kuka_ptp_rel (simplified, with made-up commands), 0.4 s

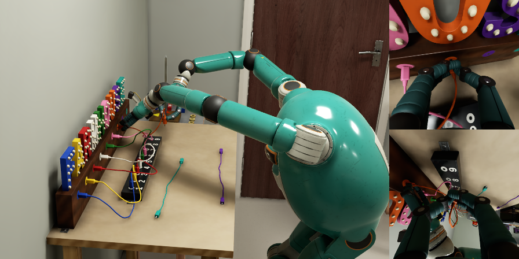R joints 106 91 -78 97 135 -51 -162, 577 -232 969, 28 66 -69, -96 12 -27, 0, tips 0 -8 145, 12 -4 141, -12 12 146. L joints 131 4 -103 32 -93 48 -36, 735 -184 946, 70 -19 -69, -23 -97 4, 0, tips 0 6 143, 12 4 141, -12 -13 148. Torso joints 384. Base. Camera 307 1719 1744, 7 -92 -39, -100 -9 3

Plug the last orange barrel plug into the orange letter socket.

R: PTP_REL {A1 -0.02, A2 -0.28, A3 -0.03, A4 -0.37, A5 0.01, A6 -0.10, A7 -0.08}
L: PTP_REL {A1 -2.07, A2 -3.46, A3 2.05, A4 -9.16, A5 2.15, A6 -0.08, A7 -7.31}
